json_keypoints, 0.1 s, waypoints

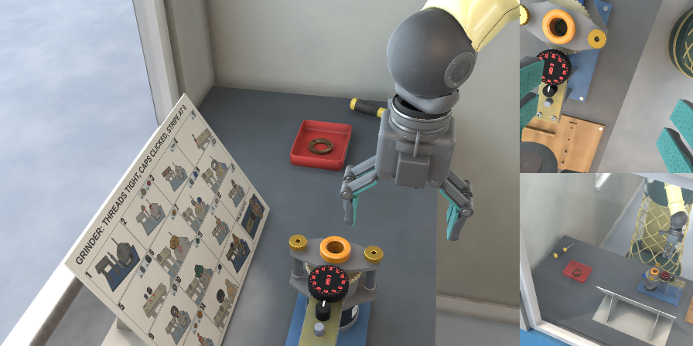R 741 75 276, 1 0 -100, -99 15 -2, 112. Base. Camera 844 585 760, 11 -77 -63, -99 -10 -5
{"arm": {"points": [739.5, 75.8, 396.5, 806.5, 65.4, 277.5, 676.1, 85.5, 275.5]}, "base": [0.0, 0.0, 0.000]}

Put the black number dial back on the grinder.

{"arm": {"points": [720.3, 72.2, 419.3, 785.2, 62.3, 299.1, 654.6, 81.6, 299.5]}, "base": [0.0, 0.1, 0.000]}
